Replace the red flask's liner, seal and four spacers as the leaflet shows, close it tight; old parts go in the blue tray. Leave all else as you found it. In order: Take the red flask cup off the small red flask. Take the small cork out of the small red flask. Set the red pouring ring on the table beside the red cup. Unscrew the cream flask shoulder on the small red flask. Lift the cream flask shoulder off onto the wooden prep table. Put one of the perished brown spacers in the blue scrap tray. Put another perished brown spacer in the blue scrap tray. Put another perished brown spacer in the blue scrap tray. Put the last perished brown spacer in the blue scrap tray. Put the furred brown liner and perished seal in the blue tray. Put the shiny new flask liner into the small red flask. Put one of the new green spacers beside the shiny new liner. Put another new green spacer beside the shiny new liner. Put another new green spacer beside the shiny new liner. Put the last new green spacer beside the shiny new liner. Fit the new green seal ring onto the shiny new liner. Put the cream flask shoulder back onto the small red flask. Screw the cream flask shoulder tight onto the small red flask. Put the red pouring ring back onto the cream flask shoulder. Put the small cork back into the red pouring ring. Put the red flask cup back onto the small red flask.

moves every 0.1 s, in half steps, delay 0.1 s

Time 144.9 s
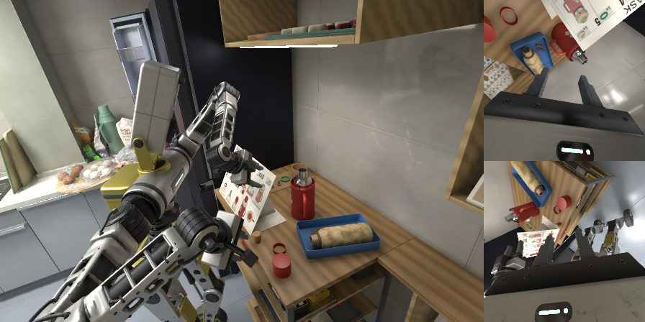C527 R487617362527581552463559428041e414598298 L501617439555570545516438577058e479549481

L486496485
L497498495
hold
hold
hold
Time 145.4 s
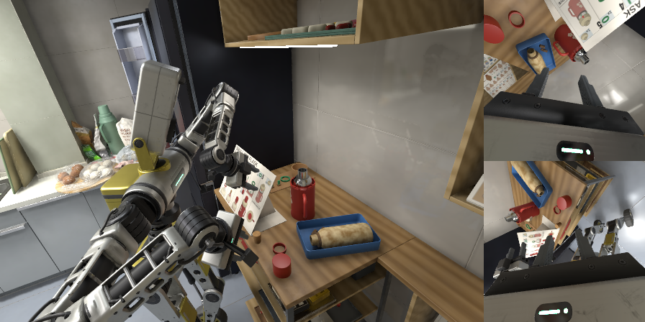C527 R487617362527581552463559428041e414598298 L500616438555570545516438577058e479549479

B500500504
B500500510
B500500517
B500500524
R501500502 B500500531
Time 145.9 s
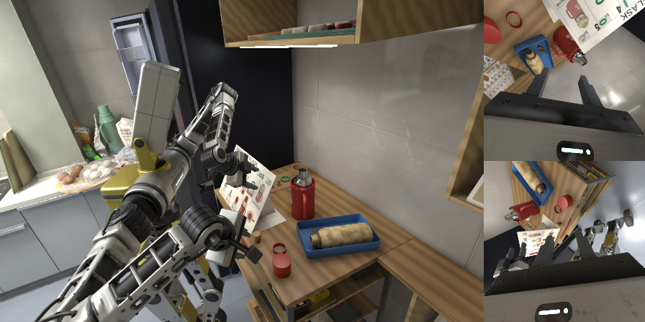C527 R490617365525581553466559427041e421598299 L500616441554570547513438578058e476549482

B500500537
L501500502 B500500543
B500500549
B500500555
